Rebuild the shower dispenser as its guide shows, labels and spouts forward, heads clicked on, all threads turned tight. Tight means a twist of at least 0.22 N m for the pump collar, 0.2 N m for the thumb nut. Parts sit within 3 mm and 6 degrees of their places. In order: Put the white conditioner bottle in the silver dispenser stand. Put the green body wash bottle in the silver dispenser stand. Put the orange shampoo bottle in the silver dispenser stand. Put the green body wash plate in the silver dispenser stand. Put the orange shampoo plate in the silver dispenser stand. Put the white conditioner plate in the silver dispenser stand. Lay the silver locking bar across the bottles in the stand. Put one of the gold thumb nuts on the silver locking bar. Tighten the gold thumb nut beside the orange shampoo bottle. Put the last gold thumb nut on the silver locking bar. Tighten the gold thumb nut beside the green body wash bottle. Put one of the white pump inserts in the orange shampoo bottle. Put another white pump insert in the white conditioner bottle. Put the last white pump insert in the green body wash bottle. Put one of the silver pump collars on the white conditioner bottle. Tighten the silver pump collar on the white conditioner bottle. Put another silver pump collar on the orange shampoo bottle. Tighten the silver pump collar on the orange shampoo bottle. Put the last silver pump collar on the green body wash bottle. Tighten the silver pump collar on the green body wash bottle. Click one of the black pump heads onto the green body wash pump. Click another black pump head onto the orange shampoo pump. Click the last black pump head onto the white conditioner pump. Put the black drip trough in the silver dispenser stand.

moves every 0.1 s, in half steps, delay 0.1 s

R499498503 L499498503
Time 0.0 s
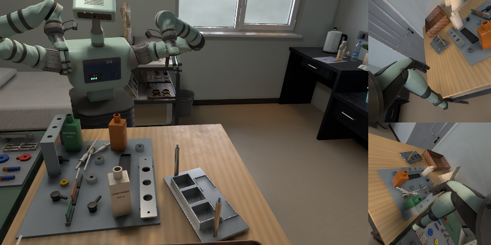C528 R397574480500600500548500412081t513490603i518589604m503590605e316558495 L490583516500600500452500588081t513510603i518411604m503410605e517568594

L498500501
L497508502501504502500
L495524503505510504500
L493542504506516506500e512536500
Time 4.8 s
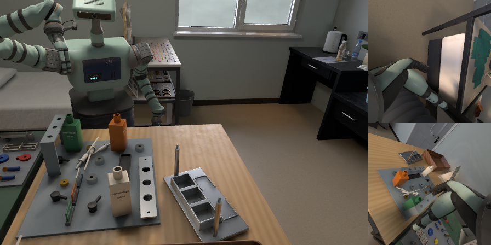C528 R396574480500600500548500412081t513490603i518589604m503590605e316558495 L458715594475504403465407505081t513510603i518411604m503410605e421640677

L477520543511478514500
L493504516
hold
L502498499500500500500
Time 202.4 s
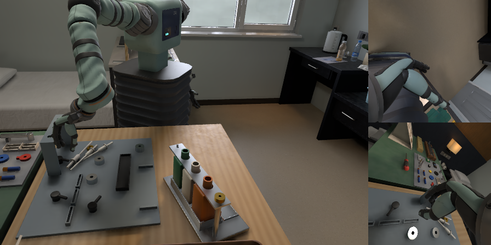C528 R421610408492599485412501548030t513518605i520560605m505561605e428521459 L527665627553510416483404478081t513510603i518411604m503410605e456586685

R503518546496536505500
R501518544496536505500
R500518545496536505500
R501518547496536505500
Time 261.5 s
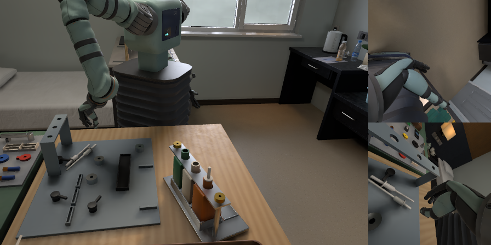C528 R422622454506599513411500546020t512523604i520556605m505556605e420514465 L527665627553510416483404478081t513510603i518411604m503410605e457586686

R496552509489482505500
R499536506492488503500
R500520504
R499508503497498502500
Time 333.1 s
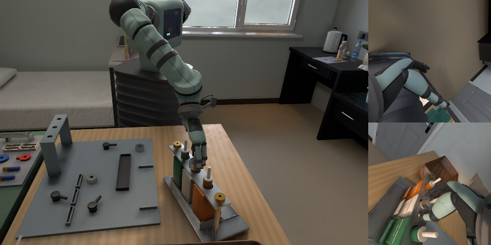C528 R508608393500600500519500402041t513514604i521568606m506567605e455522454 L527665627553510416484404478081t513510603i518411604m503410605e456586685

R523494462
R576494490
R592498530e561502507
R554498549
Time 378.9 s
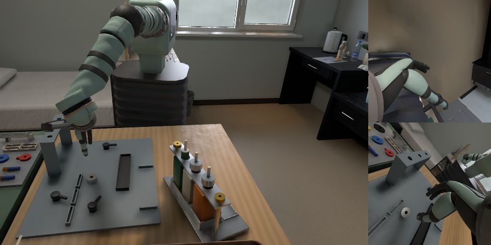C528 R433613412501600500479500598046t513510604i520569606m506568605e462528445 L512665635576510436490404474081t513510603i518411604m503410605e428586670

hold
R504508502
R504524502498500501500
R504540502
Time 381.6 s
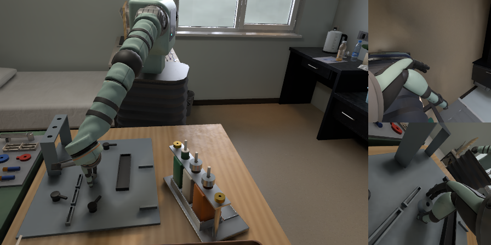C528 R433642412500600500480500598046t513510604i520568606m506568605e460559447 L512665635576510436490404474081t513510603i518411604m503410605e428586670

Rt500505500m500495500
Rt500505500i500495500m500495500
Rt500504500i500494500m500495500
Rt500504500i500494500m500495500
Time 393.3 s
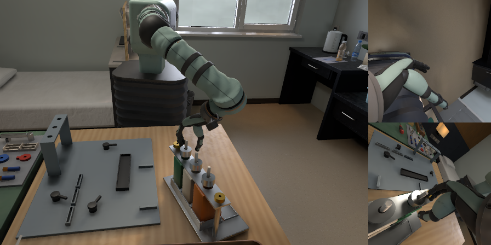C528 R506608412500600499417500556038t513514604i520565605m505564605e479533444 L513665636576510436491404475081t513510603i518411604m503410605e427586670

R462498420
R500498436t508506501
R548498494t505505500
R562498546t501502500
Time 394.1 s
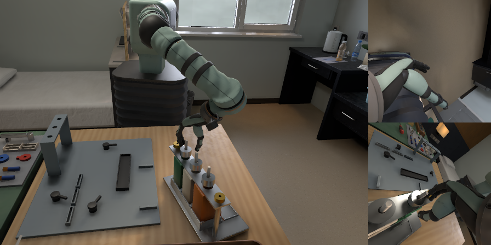C528 R506608412500600499417500556038t513514605i520565605m506565606e479533444 L513665636576510436491404475081t513510603i518411604m503410605e427586670

R462498420
R500498436t508505500
R548498494
R562498546
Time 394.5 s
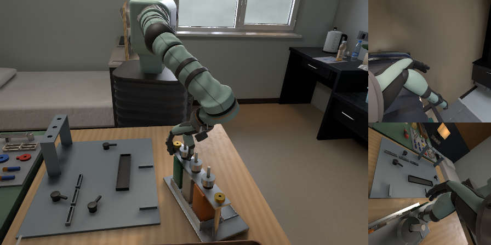C528 R506608401500600500417500556038t513514604i520564605m506565606e487539445 L512665635576510436490404474081t513510603i518411604m503410605e427586670

R542494582
R516494570i499499500m498493499
R489494512t499500500
R478498472m500500499
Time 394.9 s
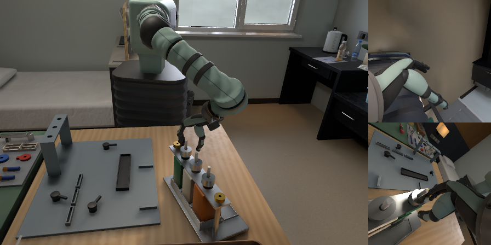C528 R509608412500600499417500556037t513515604i520565605m505564605e482534444 L512665636576509436491404475081t513510603i518411604m503410605e427586670

R481500469
R488498481m500501500
R495496492
R498496501
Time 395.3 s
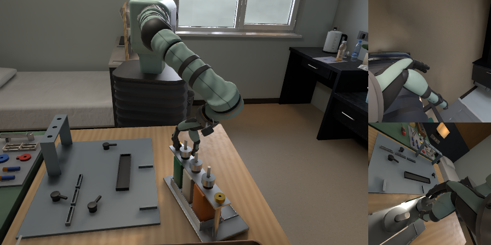C528 R506608406500600500417500556038t512514604i520565605m505565605e482536444 L512665635576510436491404474081t513510603i518411604m503410605e427586670

hold
hold
hold
hold
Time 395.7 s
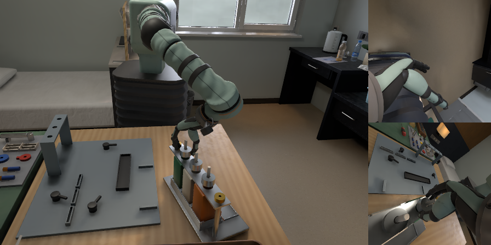C528 R506608407500600499417500556038t512514604i520565605m505565605e482536444 L512665636576510436491404474081t513510603i518411604m503410605e427586670

hold
hold
hold
hold
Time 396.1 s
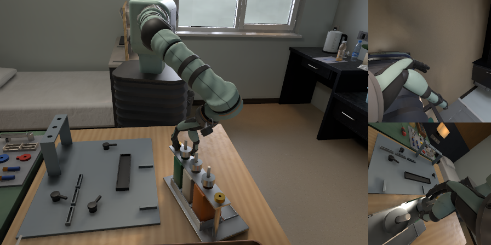C528 R506608407500600499417500556038t512514604i520565605m505565605e482536444 L512665635576510436491404474081t513510603i518411604m503410605e427586670

hold
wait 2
R504498502502500499500
hold
R502498503
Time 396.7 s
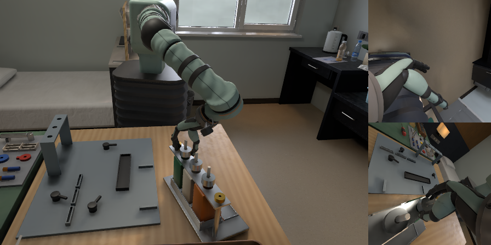C528 R506608407500600500417500556038t512514604i520565605m505565605e483536444 L512665635576510436491404474081t513510603i518411604m503410605e427586670

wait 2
Rt500502500i500497500m500497500
Rt500504500i500495500m500492500
hold
Rt500504500i500495500m500495500
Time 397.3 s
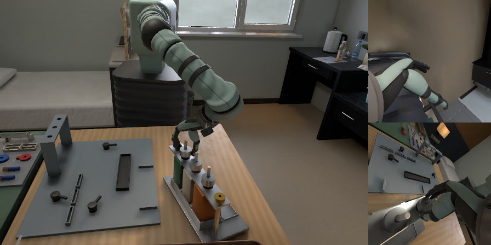C528 R506608407500600500417500556032t512516604i520561605m505561605e482536444 L512665635576510436491404474081t513510603i518411604m503410605e427586670

Rt500499500i500495500m500496500
Rt501505499i500498499m500497499
Rt502519496i499492498m500491497
Rt503532489i498487496m499487494
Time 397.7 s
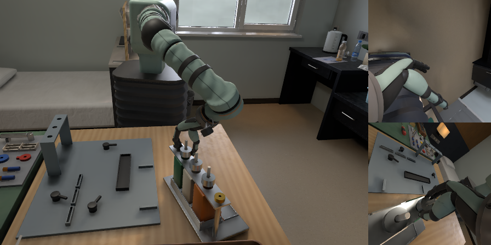C528 R506608407500600500417500556029t513517604i520559605m505557605e482536444 L512665635576510436491404474081t513510603i518411604m503410605e427586670

R501496502500504500500t504535486i498484495m499485493
R501496502500524500500i498482494m499483492
R501496502500544500500t504533486i498481494
R501496502500552500500m500482492
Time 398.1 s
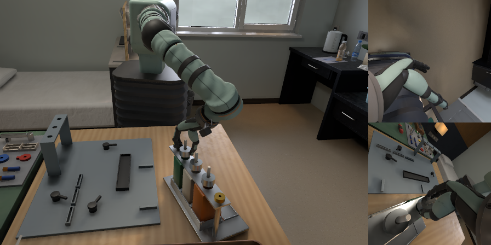C528 R506608407500600500425500566025t511520604i520558605m505557605e483538445 L512665635576510436491404474081t513510603i518411604m503410605e427586670

R502496503500550500500
R500496504500532500500t509531487i497485495m500483493
R502496503500512500500t511529489i497487496m499484493
Rt513527491i497489497m498485494
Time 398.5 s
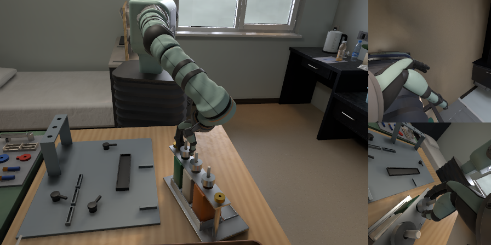C528 R506608407500600500447500585024t506520604i521556605m507557605e484540445 L512665635576510436490404474081t513510603i518411604m503410605e427586670

Rt513525492i497490497m498486495
Rt510519495i498492498m499489496
Rt503507499i500497499m500496499
Rt499500500i501500500m501500500
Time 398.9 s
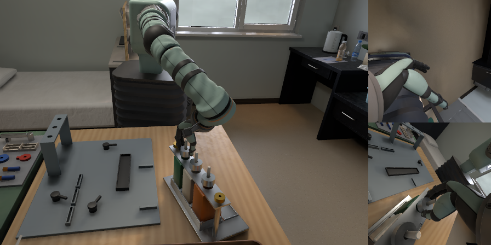C528 R506608407500600500447500585026t507519604i521557605m506558605e484540445 L512665635576510436491404474081t513510603i518411604m503410605e427586670

Rt499499500i500501500m500501500
Rt499499500i500502500m500502500
R501498502t500498500i500502500m500502500
Rt501495500i500506500m500506500
Rt504495500i499506500
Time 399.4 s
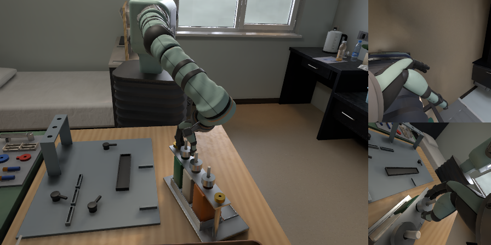C528 R506608407500600500447500585031t506517604i521560605m507560606e484540445 L512665635576510436491404474081t513510603i518411604m503410605e427586670

Rt505497500m499504499
Rt505500500i499501500
Rm499500500
Rt502501500
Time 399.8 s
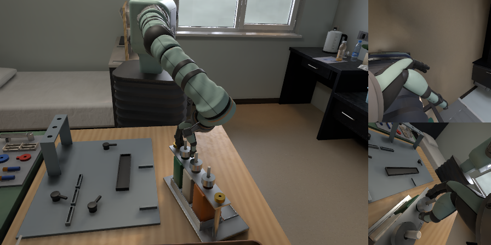C528 R506608407500600500447500585039t511513604i520564605m506565605e484540445 L512665635576510436491404474081t513510603i518411604m503410605e427586670

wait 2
Ri500501500
hold
R500496500499496503500
R500498500499476503500
R501498502500456500500
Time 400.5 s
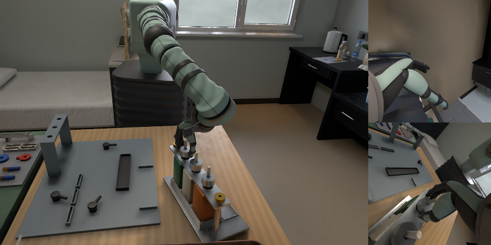C528 R506608406499600500444500583038t512514604i520565605m506565605e485540445 L512665635576510436491404474081t513510603i518411604m503410605e427586670

R502496503500448500500
R503496505500450500500
R502496503500468500500
hold
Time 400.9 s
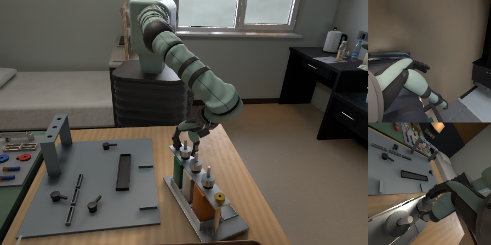C528 R506608407500600500418499558038t512514604i520565605m506565605e483536445 L512665635576510436491404474081t513510603i518411604m503410605e427586670

R501498502498498501500
hold
hold
hold
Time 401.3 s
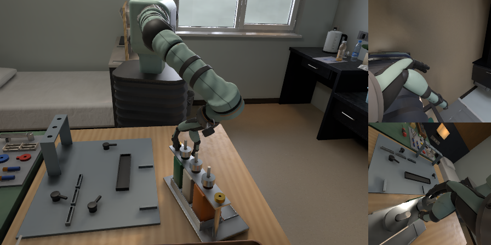C528 R506608407499600499417500556038t512514604i520565605m506565605e483536444 L512665635576510436491404474081t513510603i518411604m503410605e427586670

hold
R499496503
hold
R499496503
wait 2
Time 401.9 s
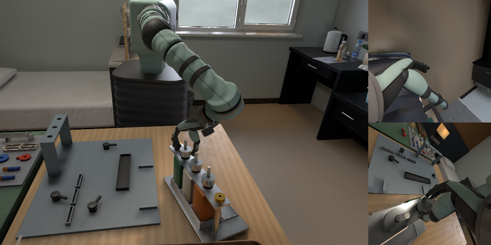C528 R506608407499600499417500556038t512514604i520565605m506565605e483536444 L512665635576510436491404474081t513510603i518411604m503410605e427586670

Rt501502500i500497500m500497499
Rt501508500i500492500m500495499
Rt501510500m500495500
Rt500504500i500495500m500496500
Rt500498500i499500500m500496500
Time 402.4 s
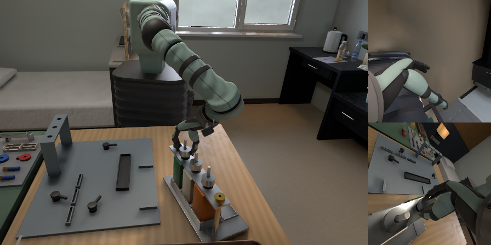C528 R506608407499600499417500556029t513518605i521560606m506560605e483536444 L512665635576510436491404474081t513510603i518411604m503410605e427586670

Rt501507499i499496499m500497499
Rt502524493i498488497m499491497
Rt504537485i498482494m499486494
R501498502500504500500t503529490i498485496m499488496
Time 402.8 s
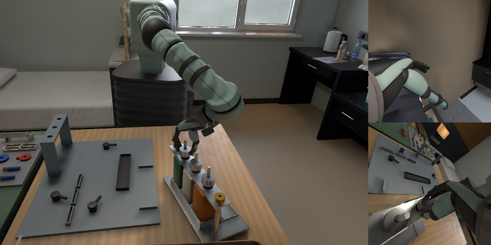C528 R506608407499600499417500556026t512520604i520559605m505559605e483536444 L512665635576510436491404474081t513510603i518411604m503410605e427586670

R501498502499526498500t503528490i498484496
R499496503499550498500m500487495
R499498503500562500500t505529489i498483495m500486495
R502498503500560500500t508532487i497483494m500485494
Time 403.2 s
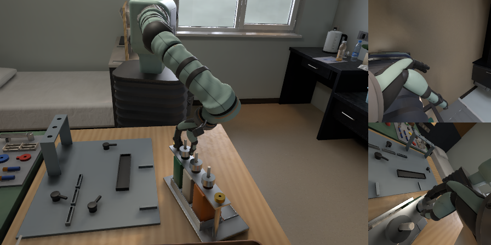C528 R506608407499600499438500579025t506521604i521557605m505559605e484539445 L512665635576510436491404474081t513510603i518411604m503410605e427586670

R502496503500538500500t512533486
R502496503500514500500t514532487
Rt516530488i497486495m499486494
Rt517529489i497486496m499486495
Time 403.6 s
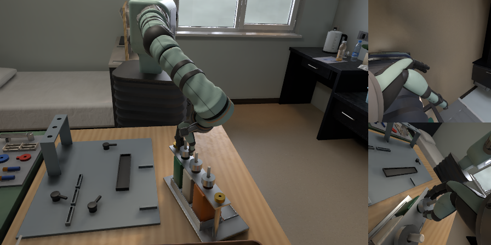C528 R506608407499600500452500588024t504521603i521556605m506559605e484541445 L512665635576510436491404474081t513510603i518411604m503410605e427586670

Rt513522493i498490497m499490496
Rt504508499i499496499m500496499
Rt499500500i500500499m500501500
Rt499499500i500501500m500501500
Rt500499500i500502500m500502500
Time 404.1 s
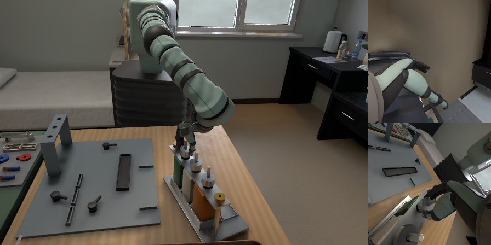C528 R506608407499600500452500588027t503519604i521558605m506560605e484541445 L512665635576510436491404474081t513510603i518411604m503410605e427586670

Rt500498500i500502500m500502500
Rt502494500i500506500m500506500
Rt506493500i499507500
Rt507496500i499505500m499503500
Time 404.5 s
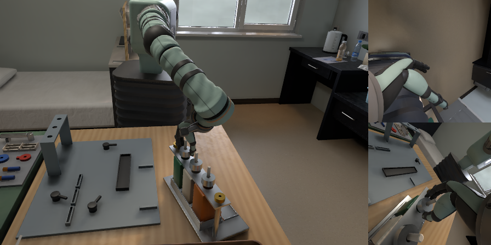C528 R506608407499600500452500588034t504516604i521562605m506564605e484541445 L512665635576510436491404474081t513510603i518411604m503410605e427586670

Rt506499501
Rt504501501
hold
Rt502500500
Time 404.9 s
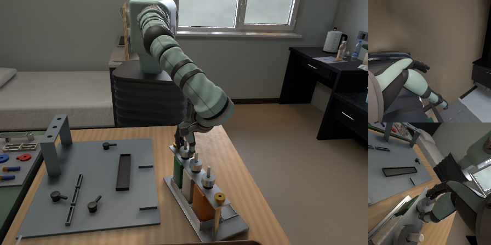C528 R506608407499600500452500588039t511513605i520565605m505565605e484541445 L512665635576510436491404474081t513510603i518411604m503410605e427586670

hold
R502496503t501500500
R502484503
R498474501
R483476496500494500500
